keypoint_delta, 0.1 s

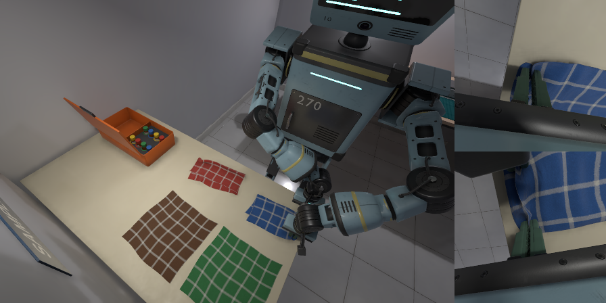R 353 815 387, -10 98 -18, -89 -1 46, 3. L 307 816 305, 6 99 12, -88 -1 47, 7. Base. Camera 831, 4 74 67, 100 -6 0

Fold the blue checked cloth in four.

R499500500496500504504500500 L500500500497501503505501498
